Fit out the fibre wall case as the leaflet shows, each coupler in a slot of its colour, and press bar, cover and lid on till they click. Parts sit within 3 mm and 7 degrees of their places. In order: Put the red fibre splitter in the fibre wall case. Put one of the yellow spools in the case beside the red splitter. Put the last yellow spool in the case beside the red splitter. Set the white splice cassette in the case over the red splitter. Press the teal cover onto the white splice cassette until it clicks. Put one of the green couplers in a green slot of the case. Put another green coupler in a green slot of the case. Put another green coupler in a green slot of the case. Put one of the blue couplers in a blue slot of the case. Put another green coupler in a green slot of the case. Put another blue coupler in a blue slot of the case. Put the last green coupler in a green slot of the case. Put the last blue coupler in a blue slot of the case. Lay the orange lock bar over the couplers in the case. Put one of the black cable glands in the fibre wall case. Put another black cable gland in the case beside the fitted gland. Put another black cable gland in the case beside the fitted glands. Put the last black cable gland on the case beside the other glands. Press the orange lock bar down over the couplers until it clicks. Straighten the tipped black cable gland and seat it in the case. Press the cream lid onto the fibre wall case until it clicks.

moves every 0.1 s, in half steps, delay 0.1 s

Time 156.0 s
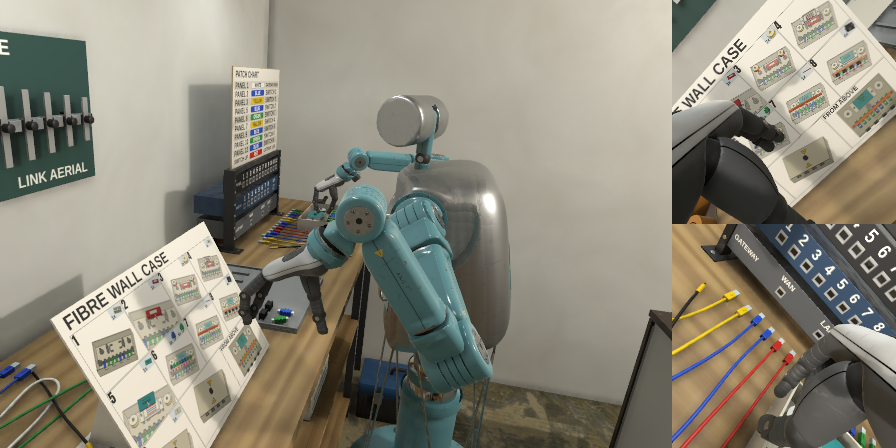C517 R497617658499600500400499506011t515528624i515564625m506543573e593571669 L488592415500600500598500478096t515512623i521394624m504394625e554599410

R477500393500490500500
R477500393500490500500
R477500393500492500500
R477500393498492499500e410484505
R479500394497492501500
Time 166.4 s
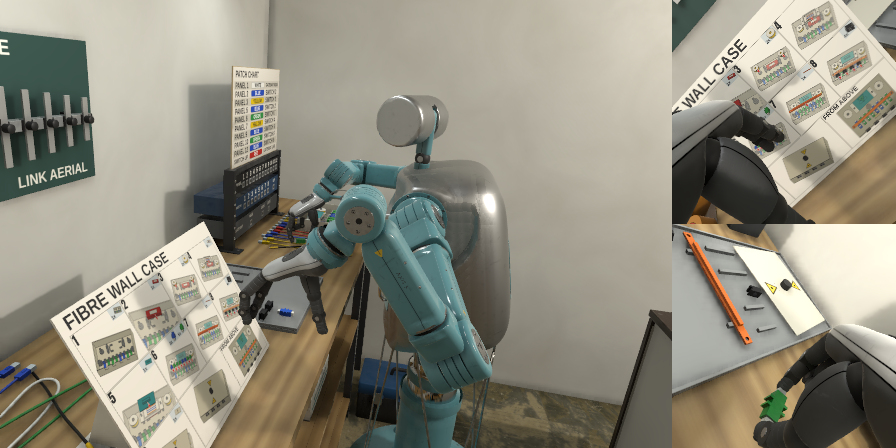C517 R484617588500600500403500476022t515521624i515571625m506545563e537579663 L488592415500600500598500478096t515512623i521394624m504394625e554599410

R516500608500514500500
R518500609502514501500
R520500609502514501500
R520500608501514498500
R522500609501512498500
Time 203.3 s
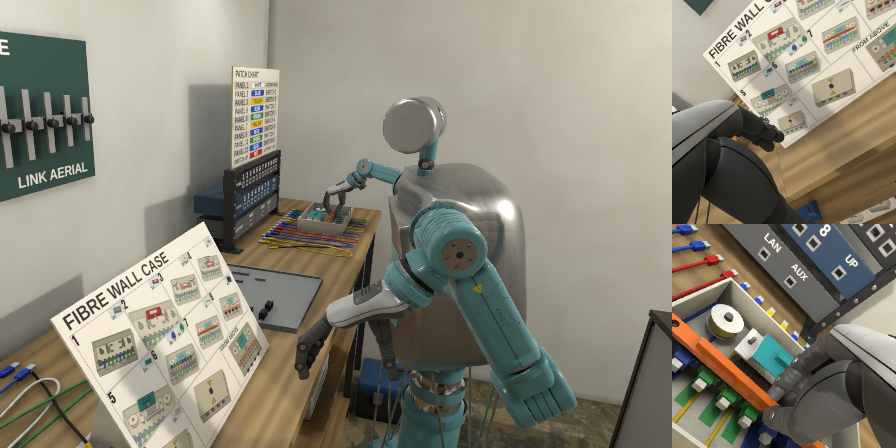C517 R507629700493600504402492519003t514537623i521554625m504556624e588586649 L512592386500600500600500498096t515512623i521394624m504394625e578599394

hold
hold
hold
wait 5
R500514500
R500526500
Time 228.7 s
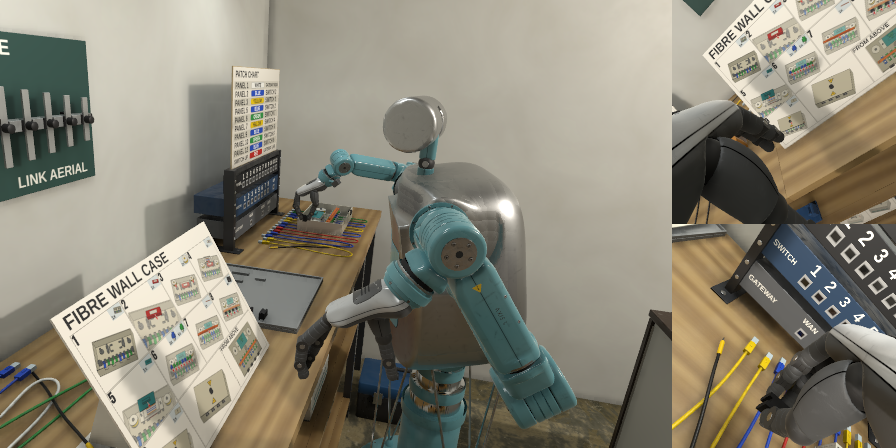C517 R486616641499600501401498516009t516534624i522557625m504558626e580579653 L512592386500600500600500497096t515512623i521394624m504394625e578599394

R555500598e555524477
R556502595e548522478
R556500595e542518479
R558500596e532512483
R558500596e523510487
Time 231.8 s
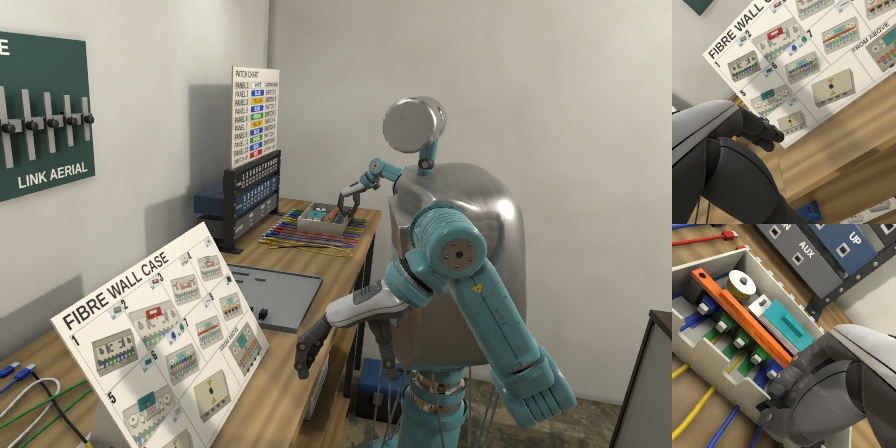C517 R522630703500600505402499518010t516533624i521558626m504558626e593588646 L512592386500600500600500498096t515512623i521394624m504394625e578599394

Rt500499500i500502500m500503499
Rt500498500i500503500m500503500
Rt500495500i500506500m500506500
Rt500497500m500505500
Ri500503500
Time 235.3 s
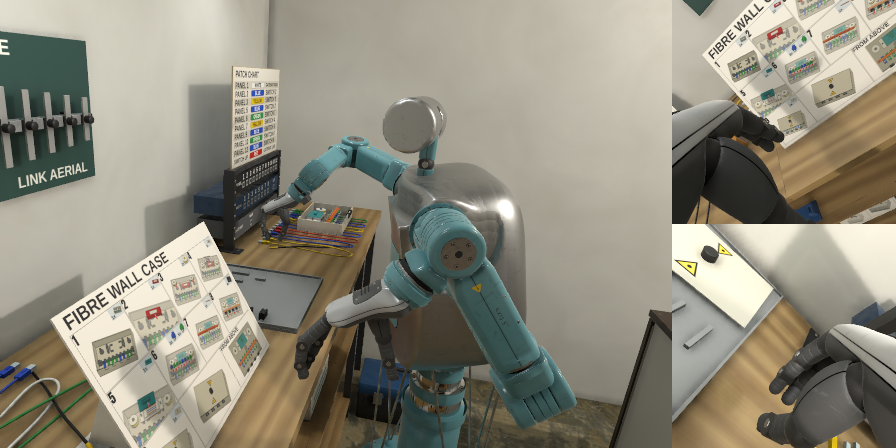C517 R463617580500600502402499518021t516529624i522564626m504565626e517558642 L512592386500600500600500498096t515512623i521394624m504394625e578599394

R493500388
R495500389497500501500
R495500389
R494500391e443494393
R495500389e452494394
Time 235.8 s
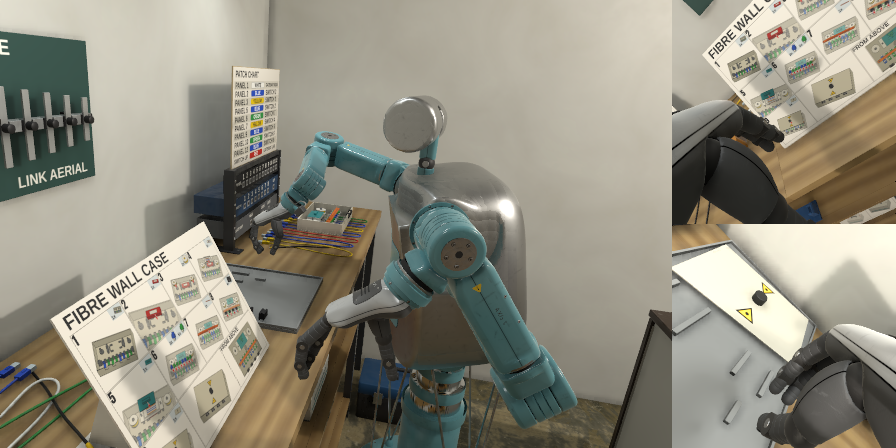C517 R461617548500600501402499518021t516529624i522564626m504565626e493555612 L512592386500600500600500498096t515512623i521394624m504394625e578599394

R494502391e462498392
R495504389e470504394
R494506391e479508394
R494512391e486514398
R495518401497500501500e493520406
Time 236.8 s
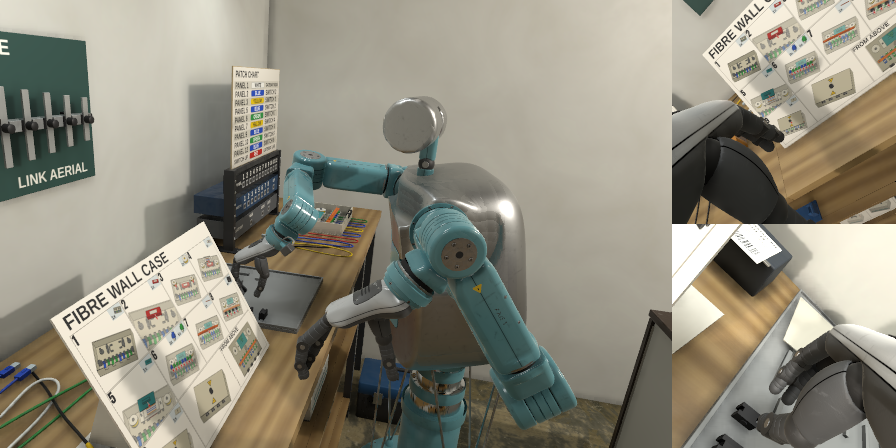C517 R459626503500600501402500518021t516529624i522564626m504565626e485567570 L512592386500600500600500498096t515512623i521394624m504394625e578599394

hold
R500500500
hold
R500502500
R500518500500498500500e498522504
R500534500e499544506
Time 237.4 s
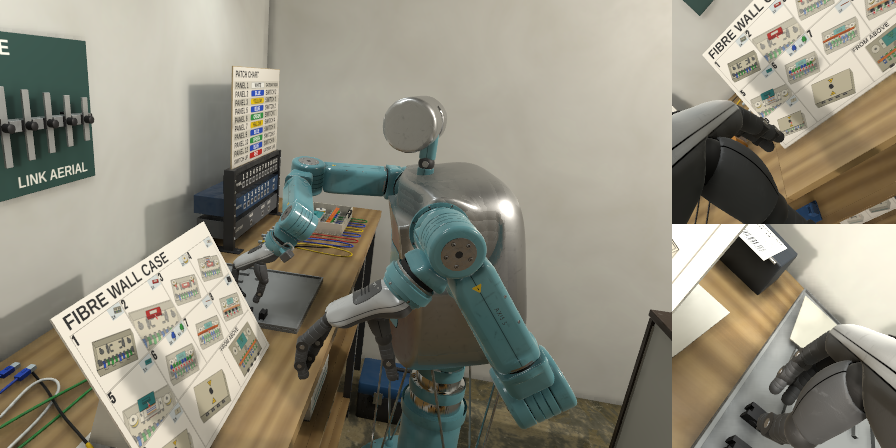C517 R459627502499600500402499518021t516529624i522564626m504565626e485567570 L512592386500600500600500498096t515512623i521394624m504394625e578599394

R499536502e500546504
R499528502e502534501
R500518500
hold
hold
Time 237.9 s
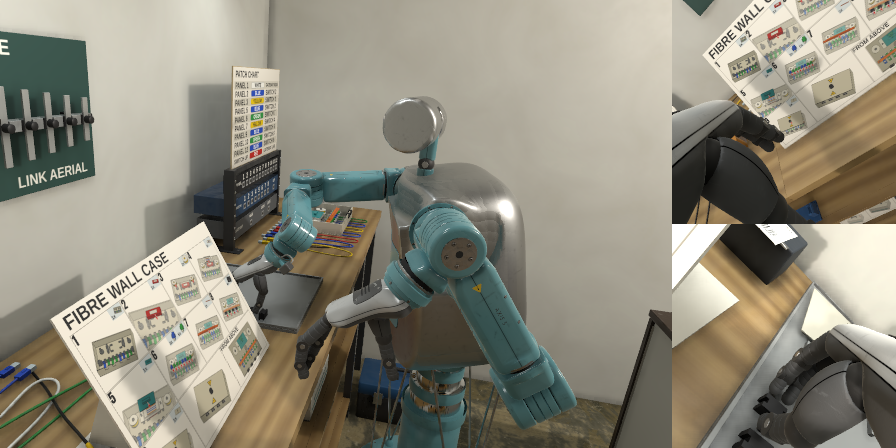C517 R459634502500600500402500517021t516529624i522564626m504565626e485576571 L512592386500600500600500498096t515512623i521394624m504394625e578599394

Rt499502500i500496500m500496500
Rt499505500i500494500m500494500
Ri500494500m500494500
Rt500505500i500494500m500494500
Rt501500500i500497500
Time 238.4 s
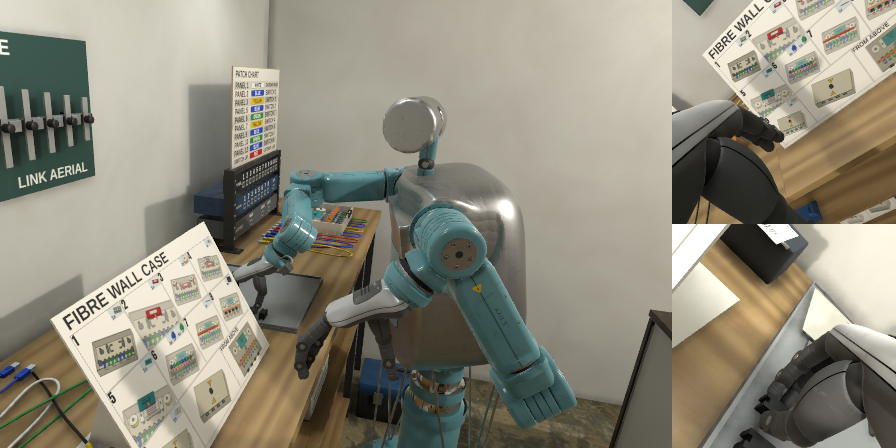C517 R459634502500600500402500517013t515532624i522560626m504560626e485576571 L512592386500600500600500498096t515512623i521394624m504394625e578599394

Rt501506498i499495498m500498498
Rt501513496i499493497m500497498
Rt501518494i499491496m501496497
hold
Ri499489496m500494498
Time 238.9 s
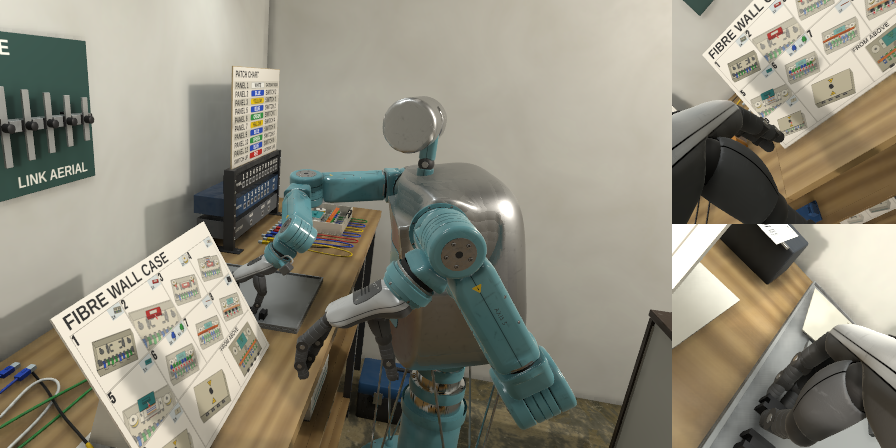C517 R459634502500600500402500517009t515533624i521557626m504558625e485576571 L512592386500600500600500498096t515512623i521394624m504394625e578599394

Rm500494498
hold
hold
R500476500e500500504
R500450504
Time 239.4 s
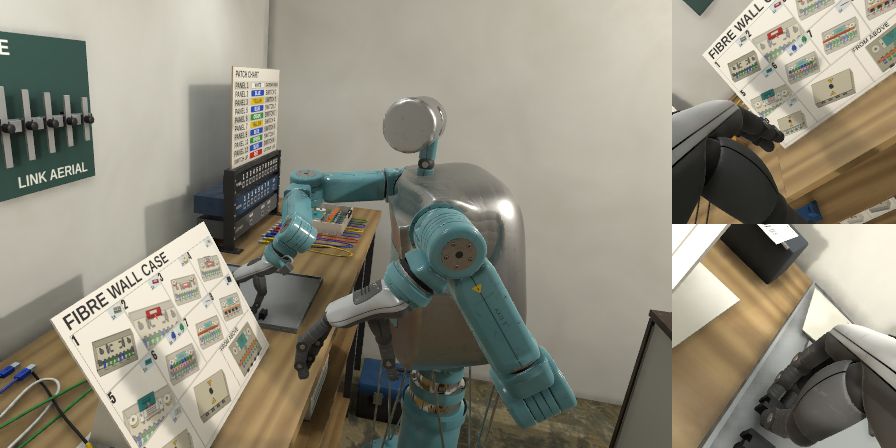C517 R459634502500600500402500517009t515534624i521557625m504558626e485576571 L512592386500600500600500498096t515512623i521394624m504394625e578599394

R500432525
R502430548
R503442576
R505460598e502476596
R504474608e510482607
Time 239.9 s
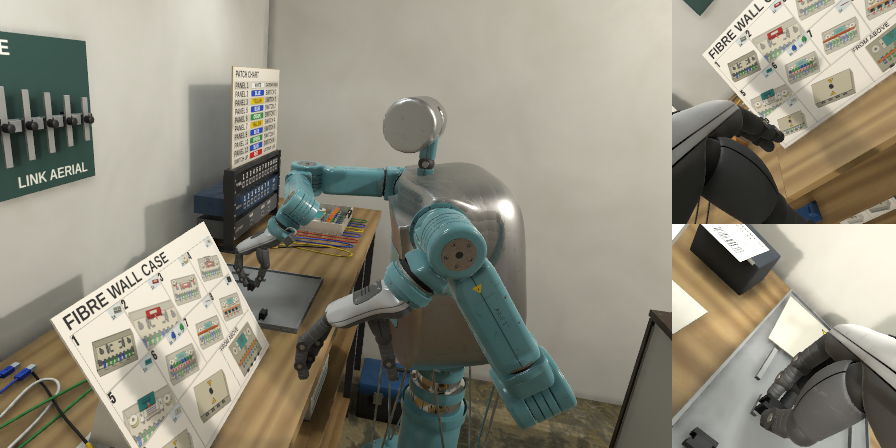C517 R459619511499600500401499517009t515534624i521557625m504558626e485570581 L512592386500600500600500497096t515512623i521394624m504394625e578599394

R505484611e520488609
R505492611e528494610
R507498612e537498610
R505500611e546500607
R504500613e556500604
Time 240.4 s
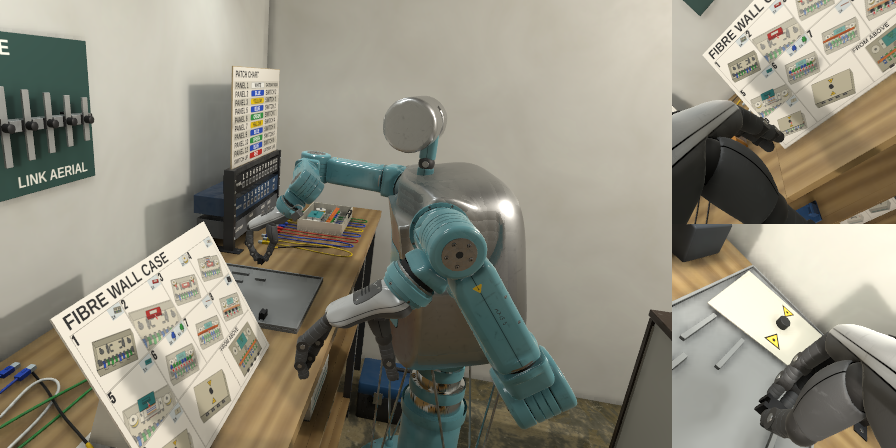C517 R460615540499600500401499517009t515534624i521557625m504558626e490568610 L512592386500600500600500497096t515512623i521394624m504394625e578599394

R504500613
R507500612
R508500610
R510500611
R513500613502500501500
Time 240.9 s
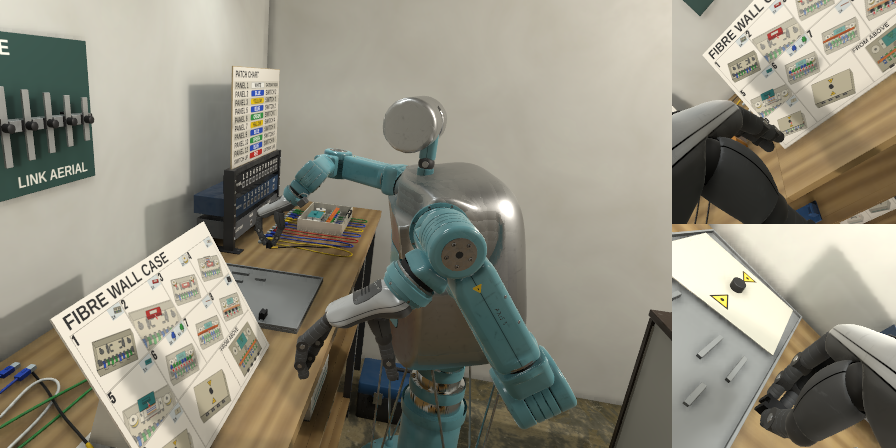C517 R462615570499600500401499517009t515534624i521557625m504558626e508569636 L512592386500600500600500497096t515512623i521394624m504394625e578599394

R517500610
R522500609
R527500609
R532500607
R536500604
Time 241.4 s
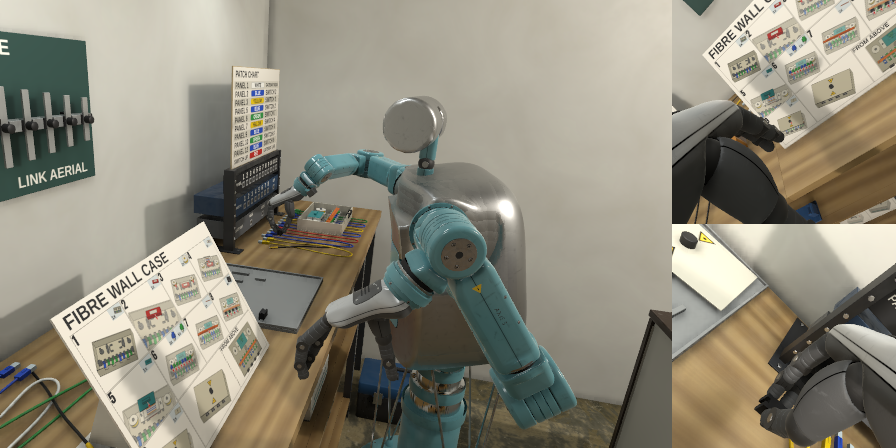C517 R467615602499600501401499517009t515534624i521557625m504558626e543570654 L512592386500600500600500497096t515512623i521394624m504394625e578599394

R541500603
R546500603
R551500601e612500497
R555500598
R556500595
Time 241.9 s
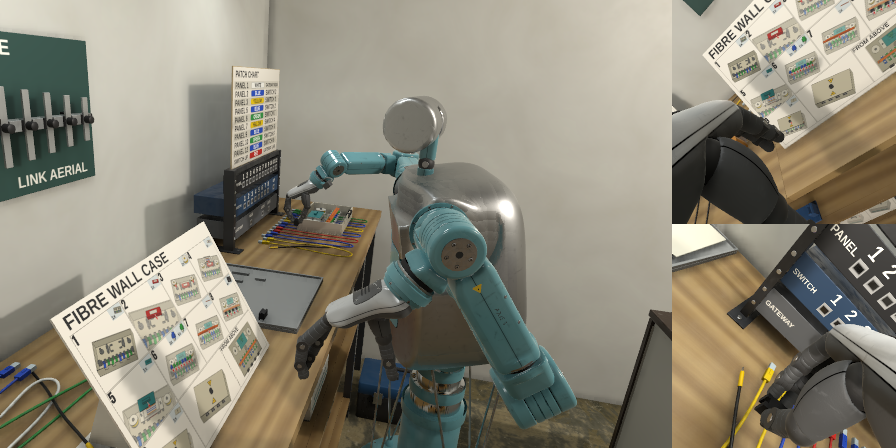C517 R478615626499600501401499517009t515534624i521557625m504558626e567569656 L512592386500600500600500497096t515512623i521394624m504394625e578599394

R559500594
R562500593503500499500e581502475
R562500593e570504474
R562502593e561504473
R562502593e551504475
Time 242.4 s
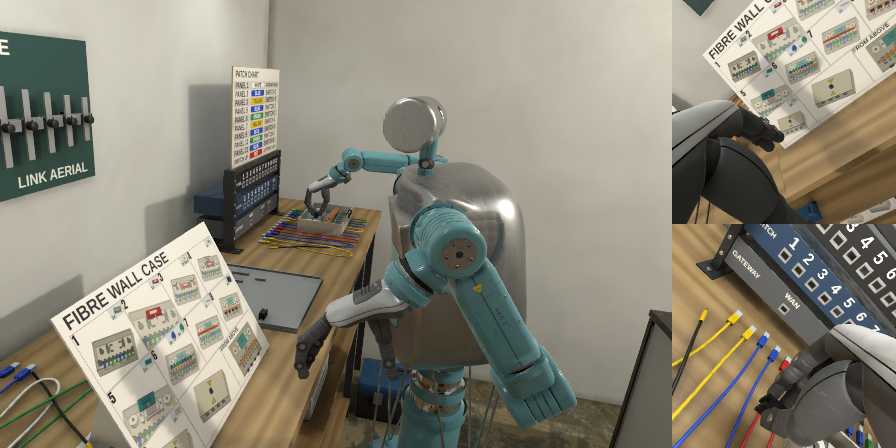C517 R495615653499600501401498517009t515534624i521557625m504558626e593569649 L512592386500600500600500497096t515512623i521394624m504394625e578599394

R562502593e541508478
R562502593
R563506591
R560510588
R553514580502500501500
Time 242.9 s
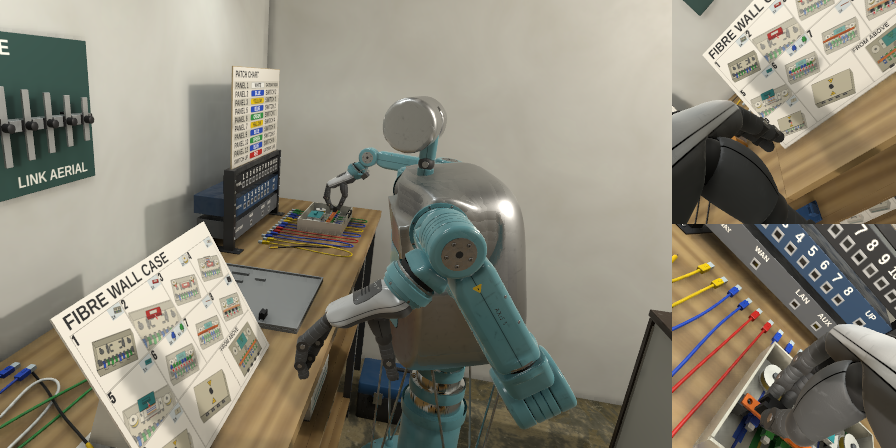C517 R510616675499600501401498517009t515534624i521557625m504558626e600571645 L512592386500600500600500497096t515512623i521394624m504394625e578599394

R545518569
R531526548
R517530527e497518501
R507522513
hold
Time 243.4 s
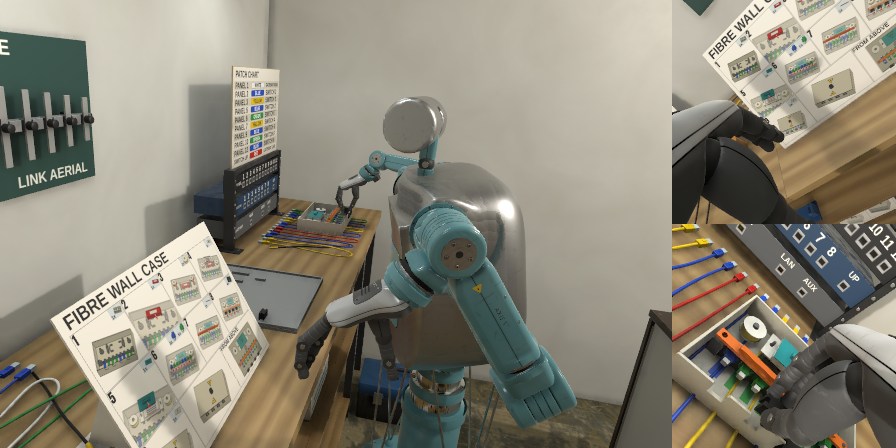C517 R520622691498600502401498517009t515534624i521557625m504558626e601575644 L512592386500600500600500498096t515512623i521394624m504394625e578599394

hold
Rt500515495i500490496
hold
R500504500
R498514499
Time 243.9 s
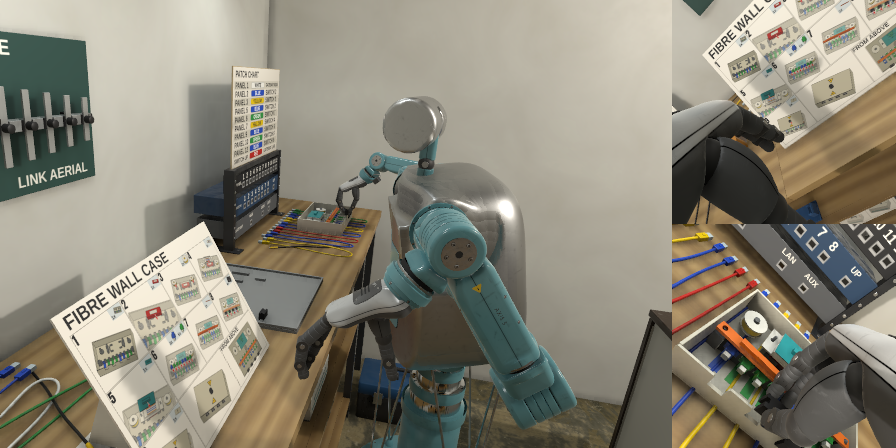C517 R520623691498600502401498517009t514534624i522557625m504558626e601575644 L512592386500600500600500498096t515512623i521394624m504394625e578599394

R498522499
R498526499502500501500
R500524500
R500520500
R500514500
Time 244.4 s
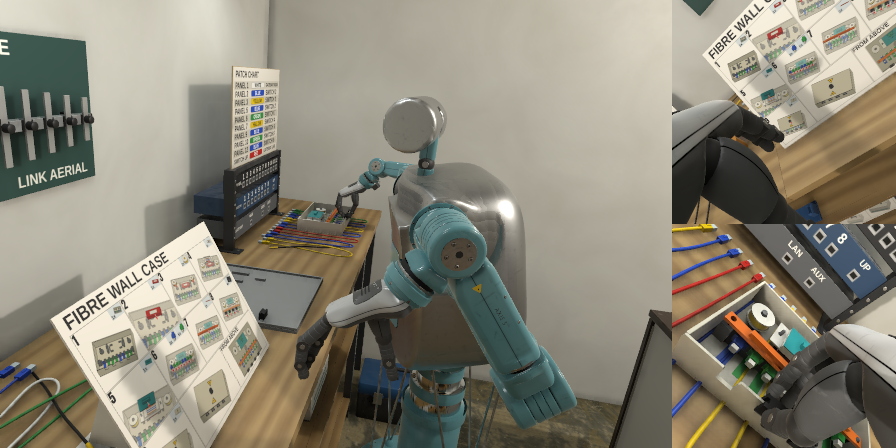C517 R520629691498600503402497517009t514533624i522557625m504558626e601577644 L512592386500600500600500497096t515512623i521394624m504394625e578599394

hold
hold
hold
Rt501508498i499495499m500497499
Rt501500500i500499500m500499500
Rt500499500i500501500m500501500
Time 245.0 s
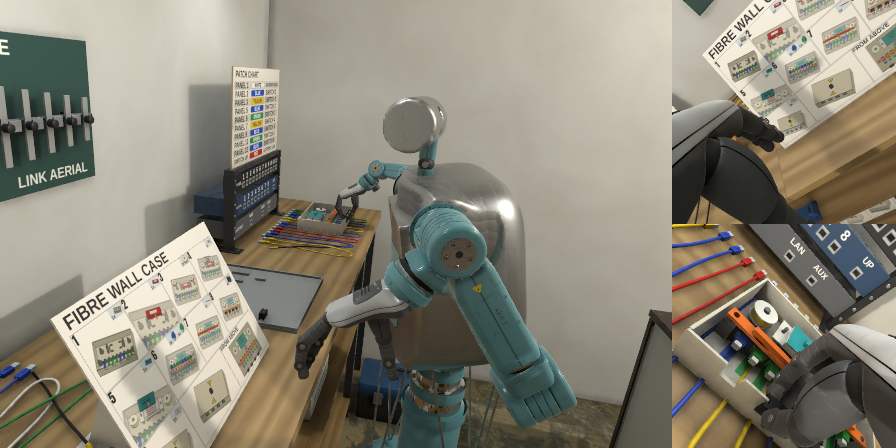C517 R520629691498600503402497517010t514533624i522558626m504558626e601577644 L512592386500600500600500498096t515512623i521394624m504394625e578599394

Rt500499500i500501500m500502500
Rt500499500i500502500m500503500
Rt500498500i500503500m500503500
Rt500495500i500506500m500506500
Rt500496500
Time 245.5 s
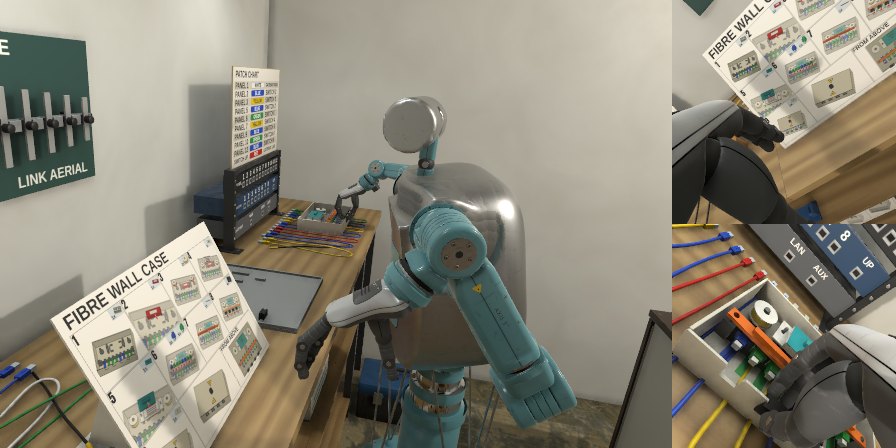C517 R520629691498600503402497517016t515530624i522561626m504562626e601577644 L512592386500600500600500498096t515512623i521394624m504394625e578599394

Rt500499500m500503499
hold
R498488499t501499500i499503500m500502500
R497466496
R488452480m500502500
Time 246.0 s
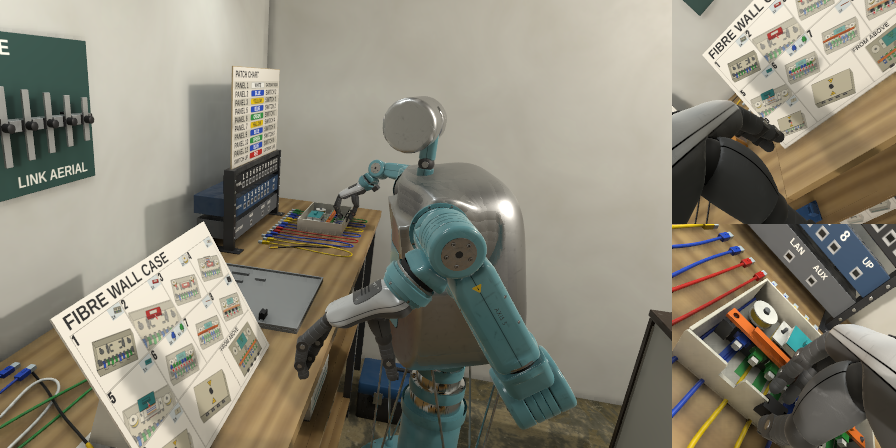C517 R519628691498600503402497517024t515527624i521566626m504566625e601576644 L512592386500600500600500498096t515512623i521394624m504394625e578599394

R472452454t500499500
R458462429
R448474414e496486503
R444484408e490490506
R443492407498498499500e483488511
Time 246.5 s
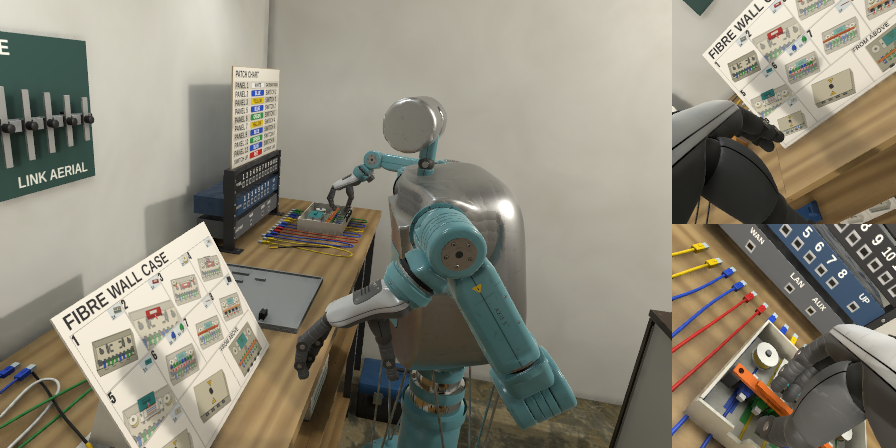C517 R512618677498600503402498517027t515526624i521568626m504568625e602572644 L512592386500600500600500498096t515512623i521394624m504394625e578599394

R444496405e471488516
R442498404497500501500e465492520
R444500405e457496522
R443500407e443498527
R443500407e433500528
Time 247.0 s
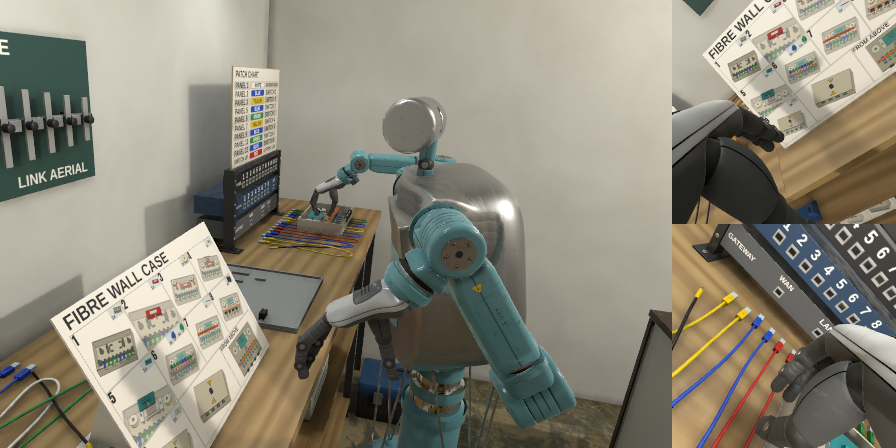C517 R495617650498600502401498517027t515526624i521568626m504568625e591569650 L512592386500600500600500498096t515512623i521394624m504394625e578599394

R444500405e423502527
R444500403
R446500404
R450500402498500499500
R455500400
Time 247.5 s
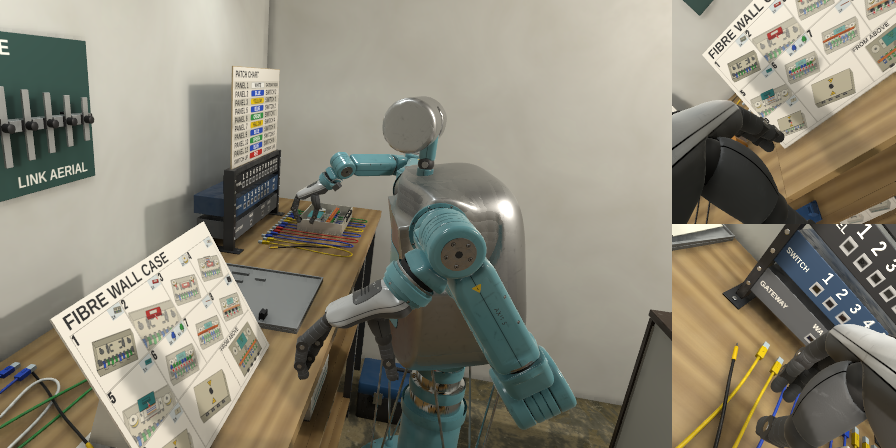C517 R481617625498600502401498517027t515526624i521568626m504568625e567569656 L512592386500600500600500498096t515512623i521394624m504394625e578599394

R458500399
R462500396
R467500395
R472500393e377500467
R478500391e380496458
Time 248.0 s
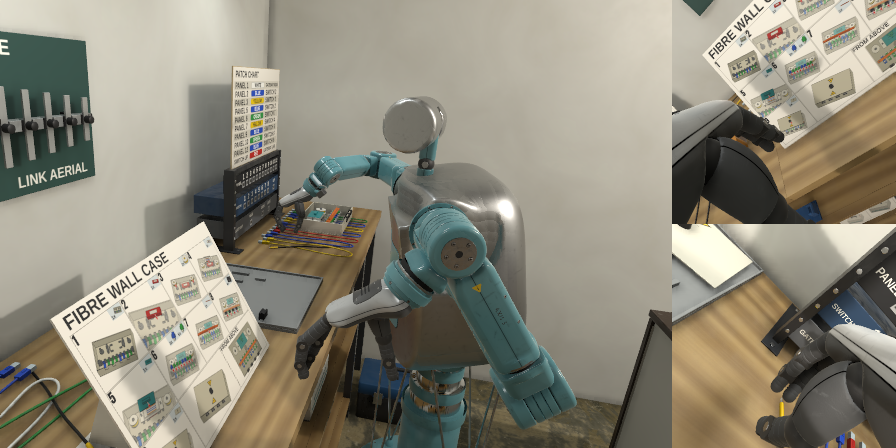C517 R471617598499600501401499517027t515526624i521568626m504568625e535571652 L512592386500600500600500498096t515512623i521394624m504394625e578599394

R482498391e382496445
R487500392498500499500e387500432
R489500391e393502424
R494500391e400502414
R499500389e410500405
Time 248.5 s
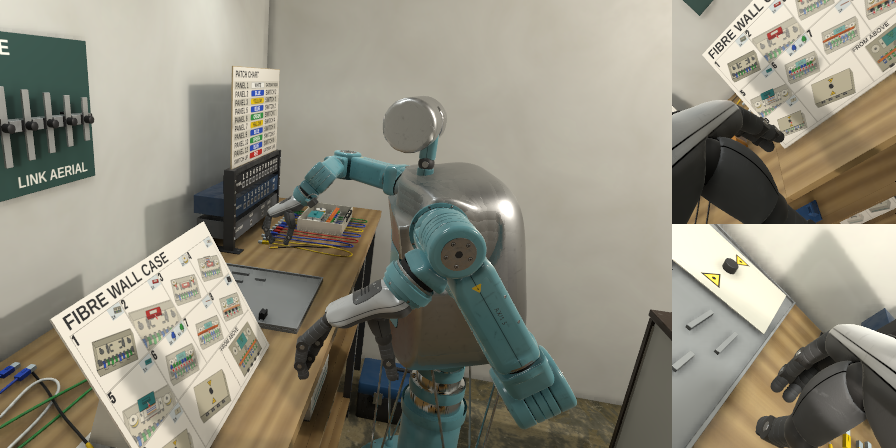C517 R467617572499600501401499517027t515526624i521568626m504568625e511570639 L512592386500600500600500498096t515512623i521394624m504394625e578599394

R501500390e419500399
R501500390e429502393
R499500389e440488390
R499500389498500499500e452474389
R501502390e463466388
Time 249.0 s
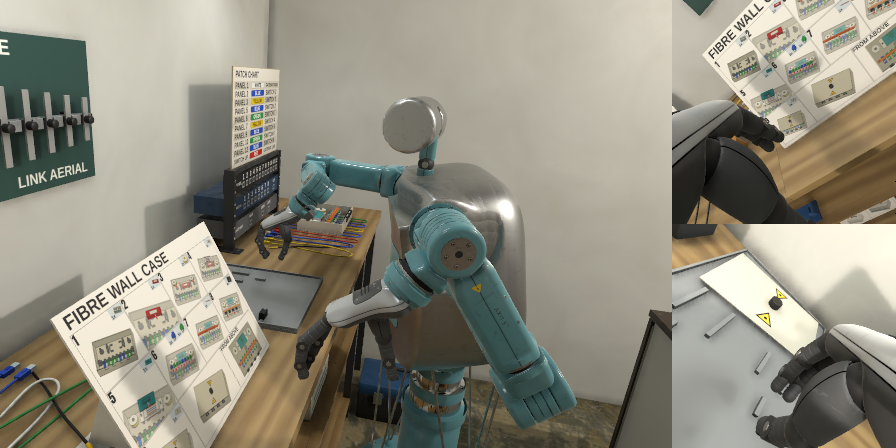C517 R467617540499600501401499517027t515526624i521568626m504568625e489568606 L512592386500600500600500498096t515512623i521394624m504394625e578599394

R500504392e474470390
R500508392e483486390
R499514394e490504393
R501520403
R501528417
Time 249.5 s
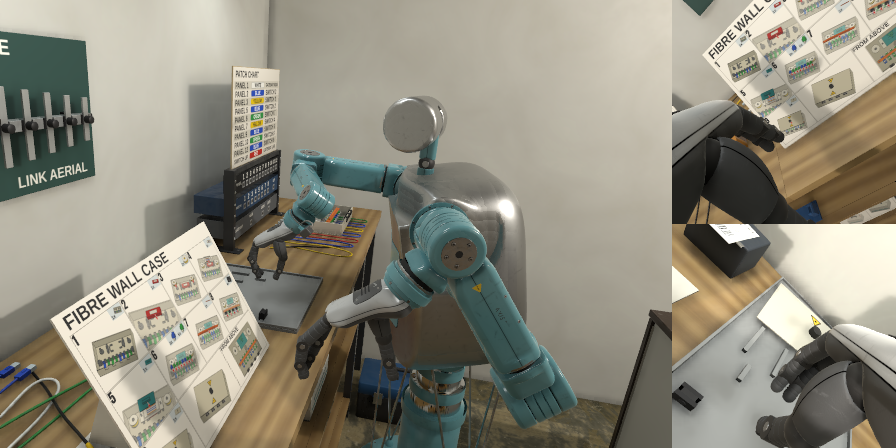C517 R467619514500600501402500517027t515526624i521568626m504568625e485565582 L512592386500600500600500498096t515512623i521394624m504394625e578599394

R500534439e504534441
R500540466
R498534486
hold
hold
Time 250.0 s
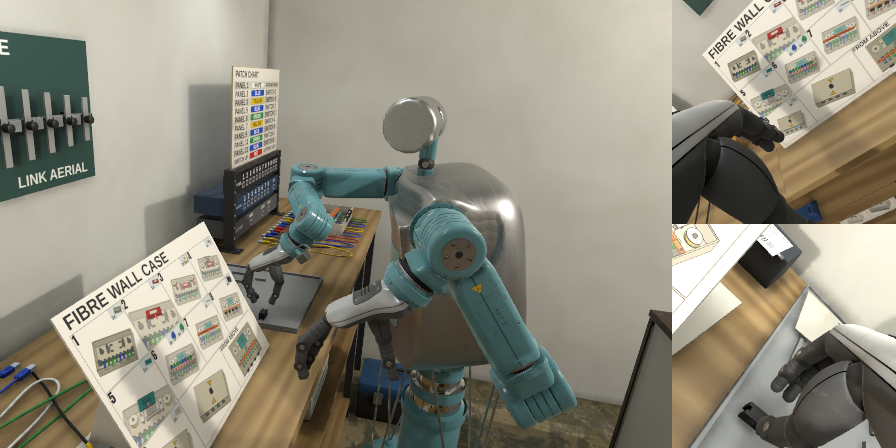C517 R467627501500600501402500517027t515526624i521568626m504568625e485572569 L512592386500600500600500498096t515512623i521394624m504394625e578599394

R502500501
hold
R500504500
R500518500e501522498
R500532500500498500500e503542504
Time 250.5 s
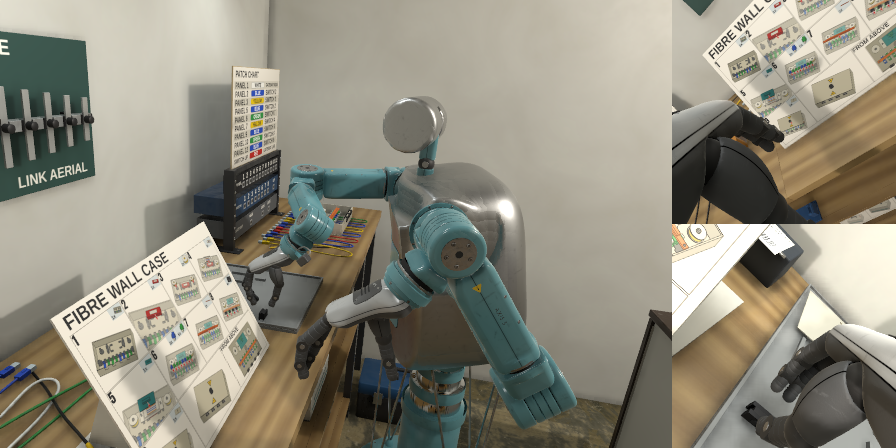C517 R467628501499600500402499517027t515526624i521568626m504568625e485572569 L512592386500600500600500497096t515512623i521394624m504394625e578599394

R500536500e503544504
R500530500e504534502
R500518500e502520501
hold
hold
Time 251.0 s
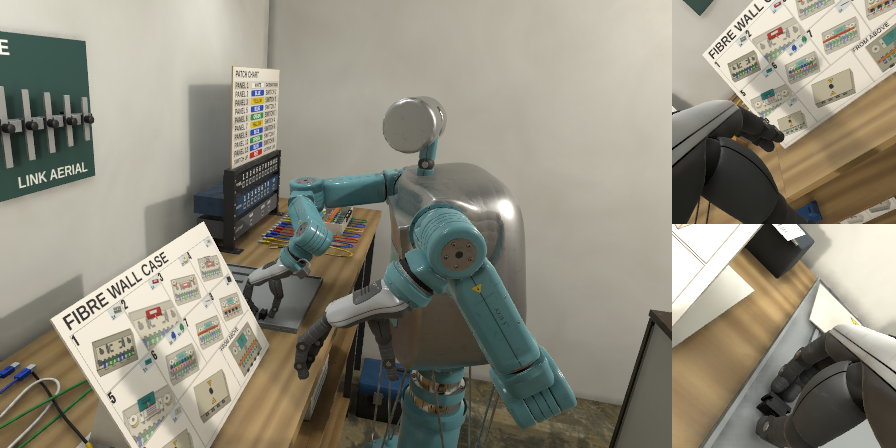C517 R468635501500600500401500516027t515526624i521568626m504568625e486581569 L512592386500600500600500498096t515512623i521394624m504394625e578599394

Rt500503500i500495500m500497500
Rt500505500i500493500m500495500
Rt500505500i500493500m500495500
Rt500505500i500493499m500495500
Rt500504500i500493499m500495500
Rt500504500i500494500m500495500
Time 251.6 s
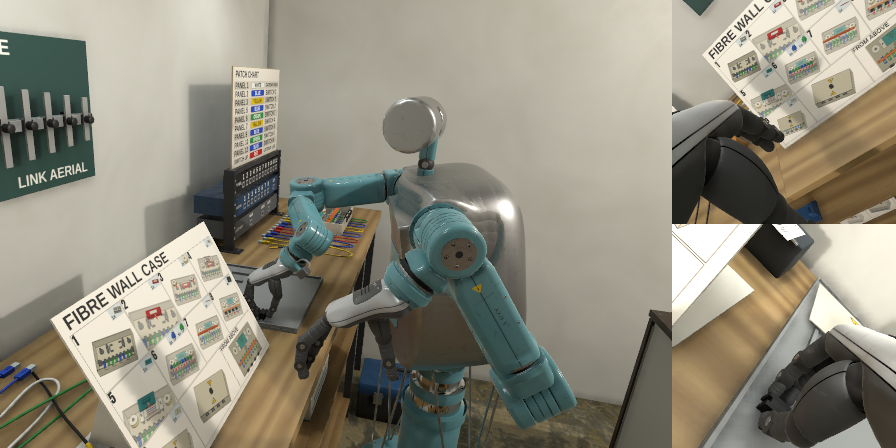C517 R467635501500600500401499516014t515532625i521559626m504561625e486581569 L512592386500600500600500498096t515512623i521394624m504394625e578599394

Rt500499500i500499500m500495500
Rt500503499i500498499m500499499
Rt501509498i500495498m500499499
Rt501516495i500491496m500498498
Rt502518494i499489496m500495498
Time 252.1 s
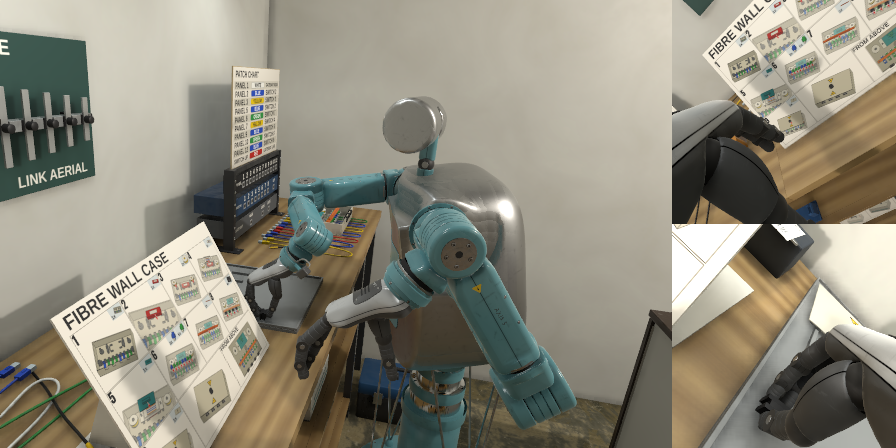C517 R467635501500600500401499516011t515532625i521557626m504559625e486581569 L512592386500600500600500498096t515512623i521394624m504394625e578599394

hold
Ri499488496
hold
Rt501515495
hold
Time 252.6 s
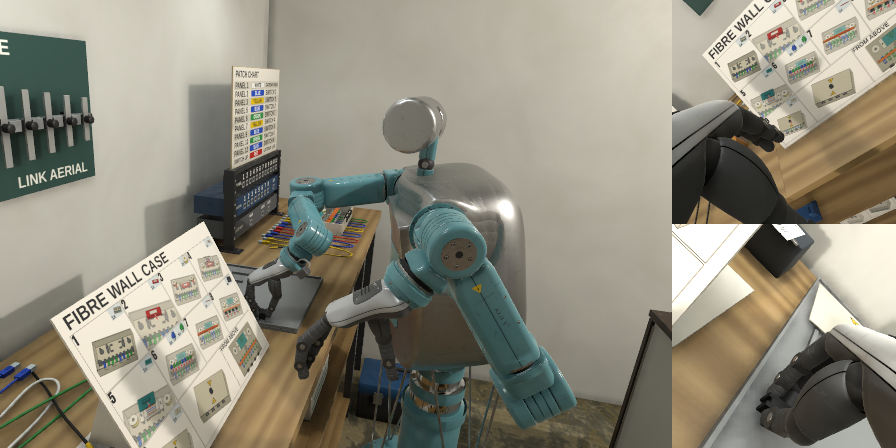C517 R467635501500600500401499516009t515534624i522557626m504559625e486581569 L512592386500600500600500498096t515512623i521394624m504394625e578599394

R500486500
R500464500
R500442513
R499430536e492448537
R499434563e493430557
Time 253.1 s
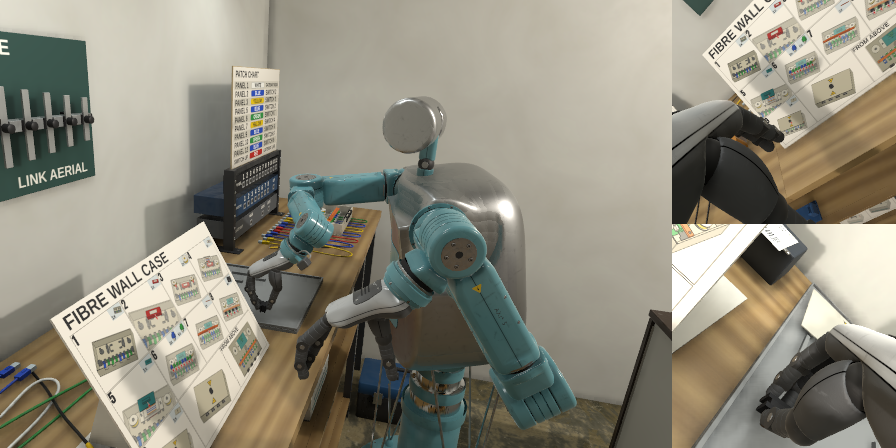C517 R467627503499600500401499516009t515534624i522557626m504559625e485575573 L512592386500600500600500498096t515512623i521394624m504394625e578599394

R499450585e498426582
R499468601501502498500e505448599
R499480610e512472606
R498490612e520488612
R498494612e529494612
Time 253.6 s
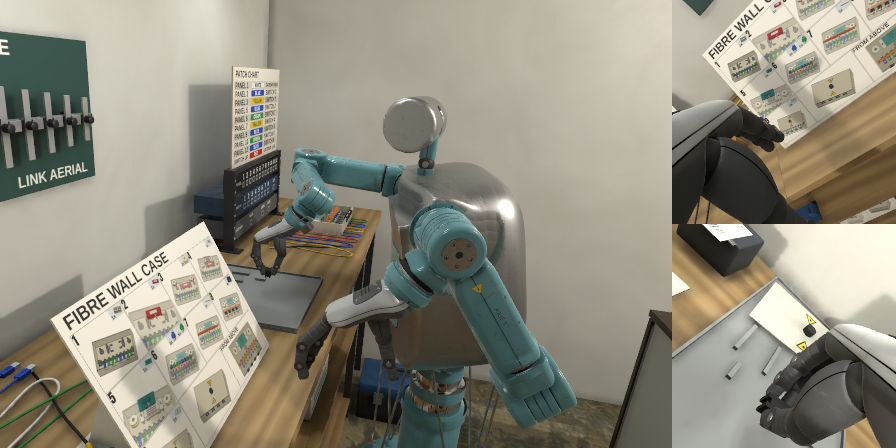C517 R467617524499600500401499517009t515534624i522557626m504559625e486564592 L512592386500600500600500497096t515512623i521394624m504394625e578599394

R499498610e539498611
R499500610502502501500e548504611
R498500612e560502606
R500500613
R501500611
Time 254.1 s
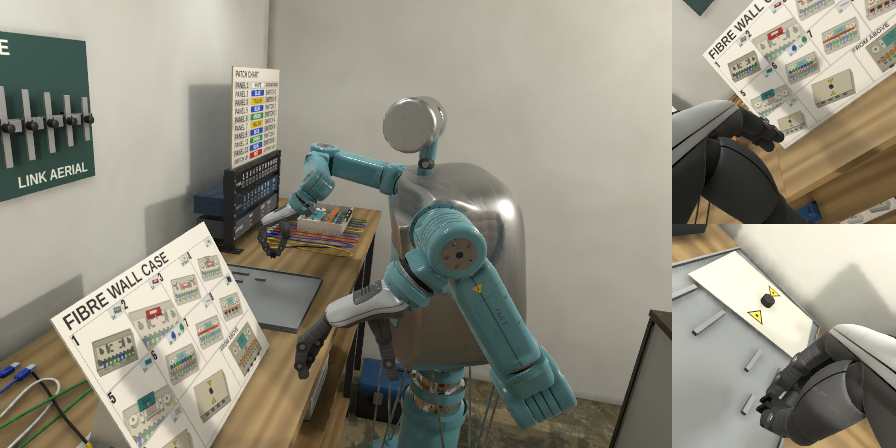C517 R467616553499600500402499518009t515534624i522557626m504559625e497563622 L512592386500600500600500497096t515512623i521394624m504394625e578599394

R505500611
R510500611
R515500609502502501500
R520500608
R523500607
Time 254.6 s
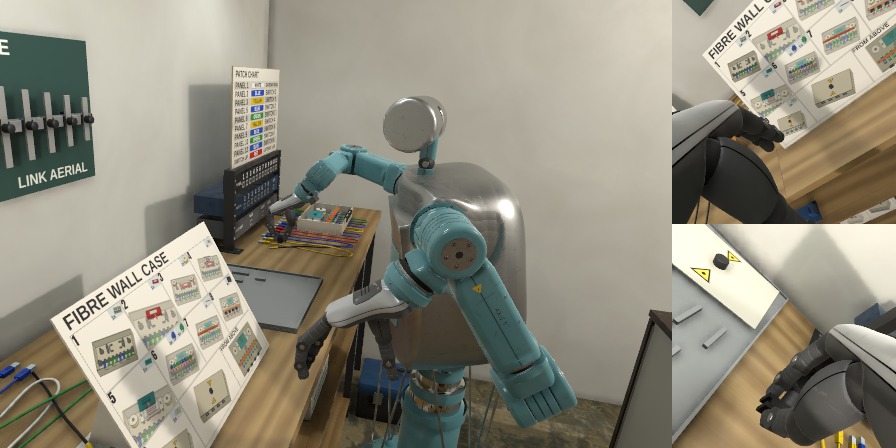C517 R469616585498600501402498518009t515534624i522557626m504559625e528567649 L512592386500600500600500497096t515512623i521394624m504394625e578599394

R528500607
R535500606
R540500604
R544500602502502501500
R549500600e621518498
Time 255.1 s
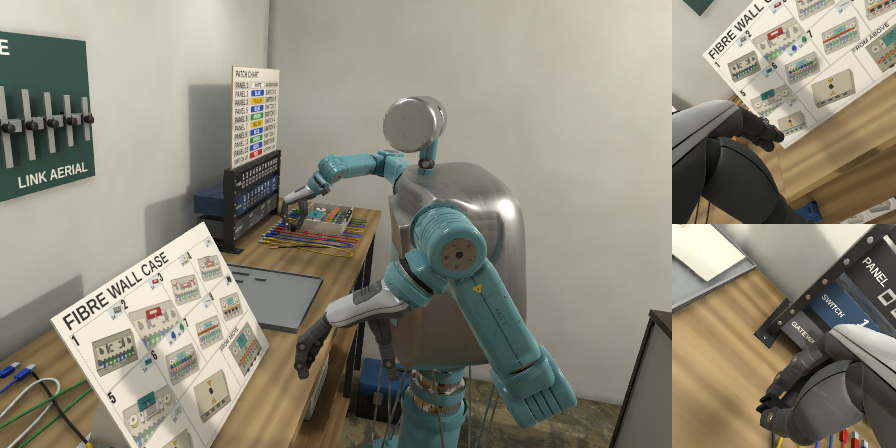C517 R478616613498600501402498519009t515534624i522557626m504559625e561570656 L512592386500600500600500497096t515512623i521394624m504394625e578599394

R553500598e620518486
R556500595e613514478
R559500594501502498500e598508472
R559500594e591508468
R559500594t503515495i498487495m501494497e578508466
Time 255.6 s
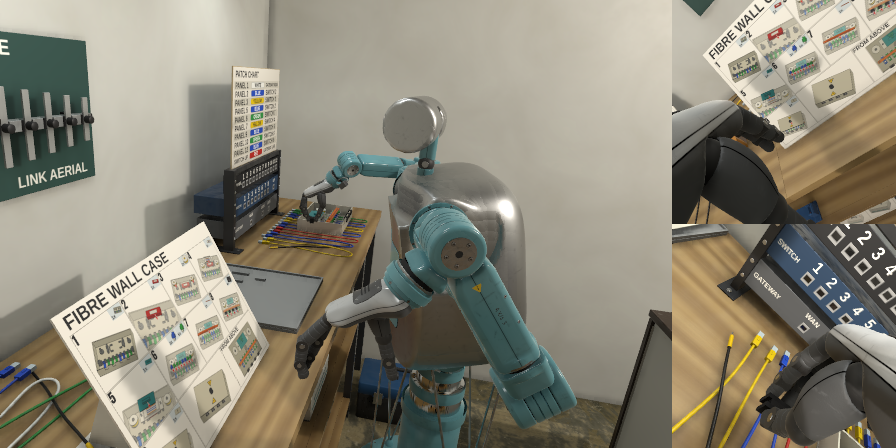C517 R490616636498600502402498520009t515534624i522557626m504559625e585573652 L512592386500600500600500497096t515512623i521394624m504394625e578599394

R559500594e567508467
R559502594e554510470
R560506592502500501500
R558508591
R554510587t502516495i500488495m500496499
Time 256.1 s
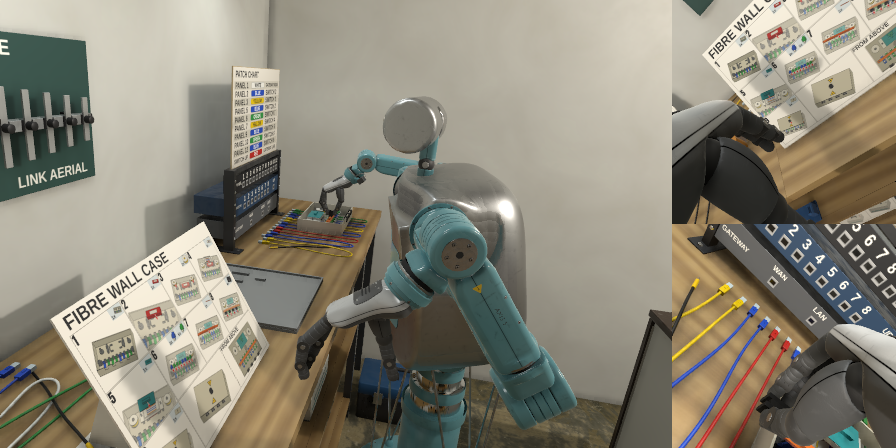C517 R507617663498600502402497520009t516533624i520557626m504558625e603575643 L512592386500600500600500497096t515512623i521394624m504394625e578600394

R548516577501502498500e514510490
R536522557
R524530537
R513528518
R505514507
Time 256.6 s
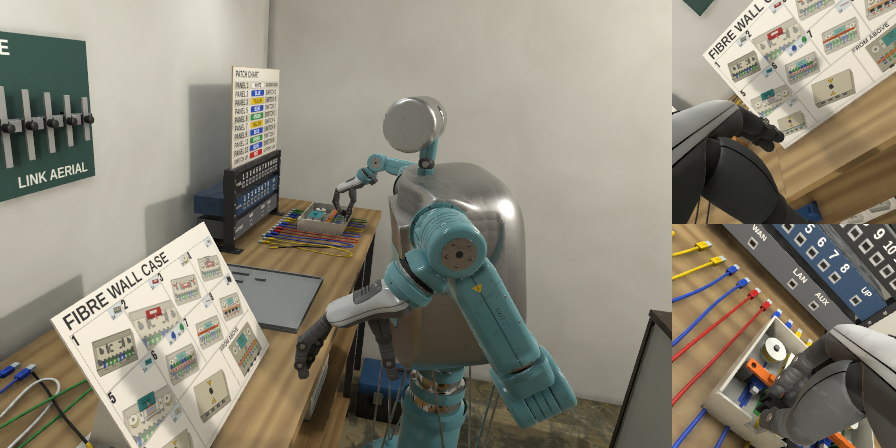C517 R517621678498600502402498521009t516533624i521557626m504558625e605577641 L512592386500600500600500497096t515512623i521394624m504394625e578599394

R502504501502500501500
hold
R498500499
hold
hold
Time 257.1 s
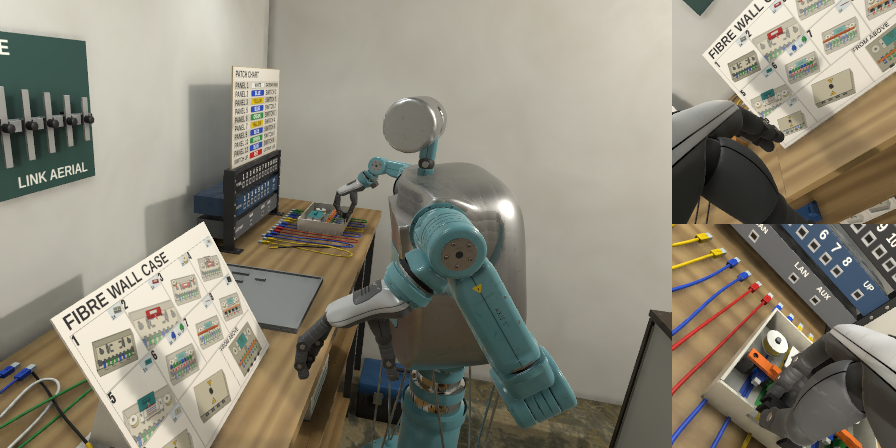C517 R517623679498600503402497521009t516533624i521557626m504558625e606578641 L512592386500600500600500498096t515512623i521394624m504394625e578599394

R500498500497488501500
R500498500495476502500
R497498501492470503500
R497496501492470503500t501516495
hold
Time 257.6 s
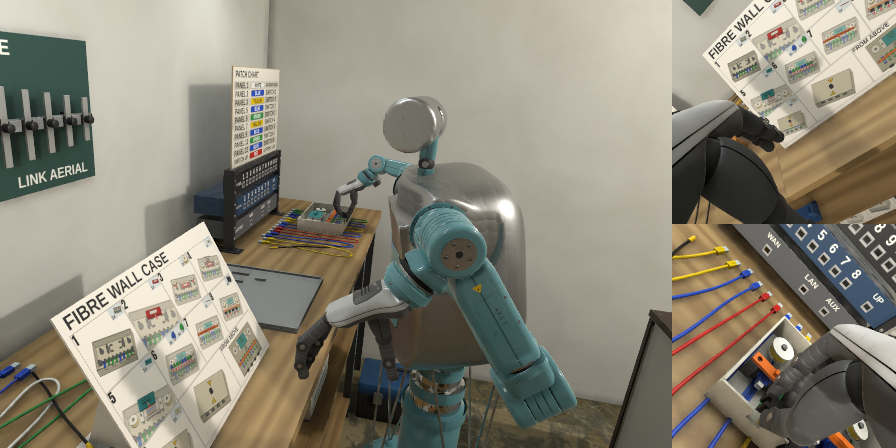C517 R517623679497600499400497507009t516533624i521557626m504558625e603579642 L512592386500600500600500497096t515512623i521394624m504394625e578599394

R500498500500494500500
hold
hold
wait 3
R501502498
hold
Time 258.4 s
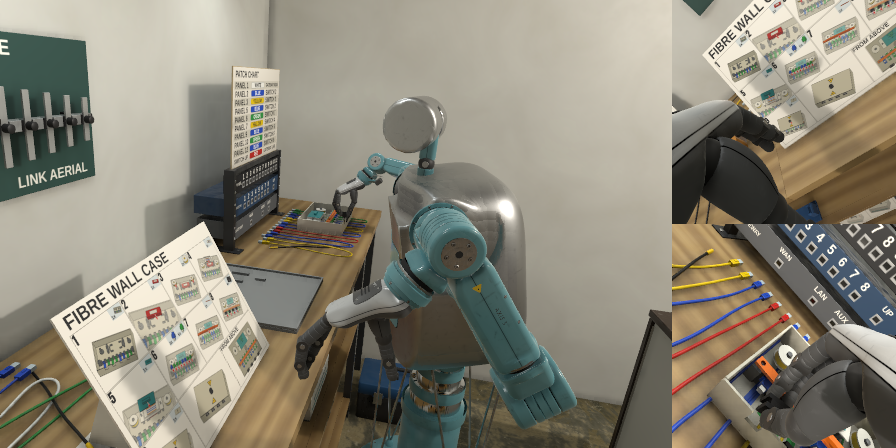C517 R517622678496600497400496499009t515533624i521556625m504558625e602580643 L512592386500600500600500498096t515512623i521394624m504394625e578599394

hold
R502500501
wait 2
R500510500
R502520501
R502526501
